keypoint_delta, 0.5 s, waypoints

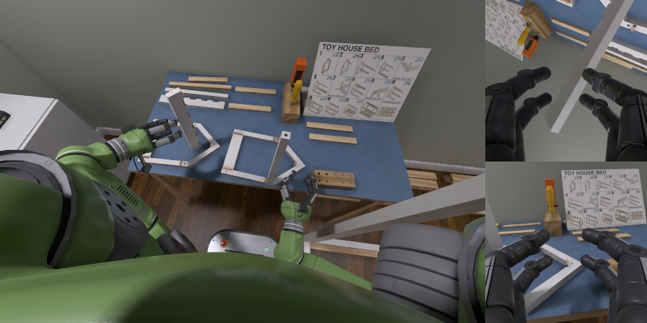R 197 622 242, 24 -1 97, 97 1 -24, 36, tips 18 -26 146, 18 26 146, -18 26 146, -18 -26 147. L -222 492 359, 57 40 72, -80 48 36, 36, tips 18 26 147, 18 -26 147, -18 -26 147, -18 26 147. Base. Camera 740, 0 90 44, 100 0 0

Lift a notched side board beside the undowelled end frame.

R500500500495500501504500499t500500500i500500500m500500500r500500500 L442512524553446495531491459t500500500i500500500m500500500r500500500 B500500500
